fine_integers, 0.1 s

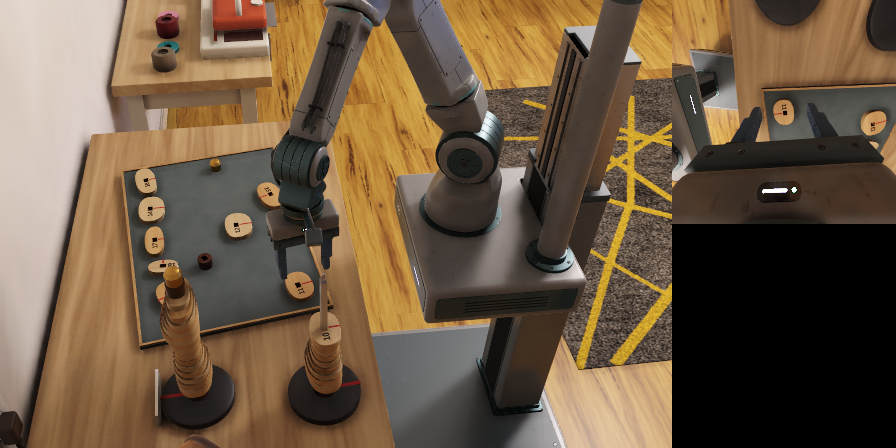R 391 201 124, 0 1 -100, 98 21 0, 65. Base. Camera 438 1070 1014, -9 -73 -67, -99 11 1
39144,20124,12385,-19658,-24447,-124,6507,0,0,0

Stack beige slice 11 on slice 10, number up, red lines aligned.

39612,15964,8323,-19243,-24862,-77,6507,-2,-2,-2
